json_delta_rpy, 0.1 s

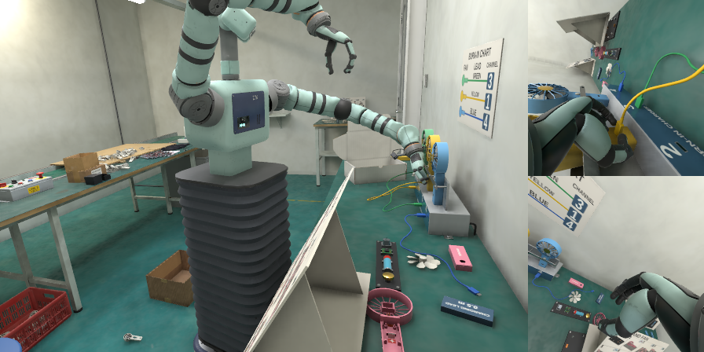R 430 -52 514, 0 0 -100, 99 -15 0, 35, tips 12 15 104, 18 63 106, 4 63 105. L 609 338 101, 46 9 -88, -18 98 0, 11, tips 16 -23 91, 14 -55 92, 6 -37 56. Base. Camera 761 -918 485, -55 79 -27, 83 55 -7

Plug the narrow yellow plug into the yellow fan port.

{"left": {"grip": 0.10, "thumb": {"thumb_x": -0.7, "thumb_y": -2.0, "thumb_z": 0.0}, "index": {"index_x": 0.1, "index_y": 3.2, "index_z": 0.0}, "middle": {"middle_x": 0.0, "middle_y": 0.6, "middle_z": 3.1}}}
